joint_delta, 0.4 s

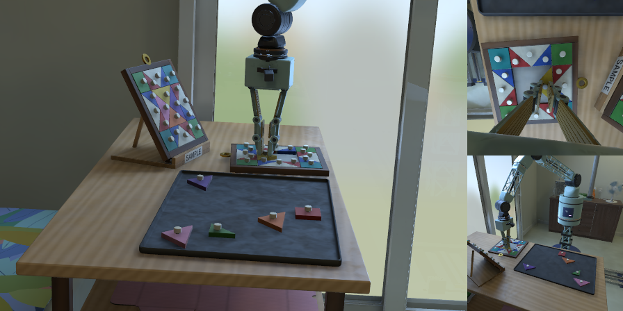R joints 24 65 81 0 34 -105, 856 -372 803, 0 0 -100, 99 -16 0, 13. Torso joints 242. Camera 863 1669 1293, 4 -97 -25, -100 -5 4

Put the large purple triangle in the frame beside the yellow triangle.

R500500500500500500511
